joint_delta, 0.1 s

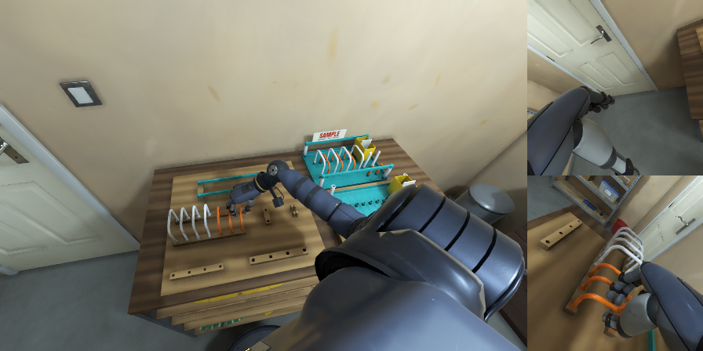R joints 5 31 -4 88 73 -67 -65, 479 -264 84, 9 15 -98, 49 85 17, 18, tips 15 30 124, 24 63 125, 6 63 126, -9 40 66, -21 39 60. L joints 23 61 9 141 67 -107 41, 392 317 429, 0 0 -100, -100 0 0, 96, tips 15 12 123, 21 -106 124, 4 -106 125, -13 -107 122, -28 -104 102. Torso joints 850. Base. Head -41 49. Camera 109 -52 759, 50 -44 -75, -66 -75 0

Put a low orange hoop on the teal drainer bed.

R500500500500499501500495t500505500i500496500m500495500r500500500l500500500 B500500500
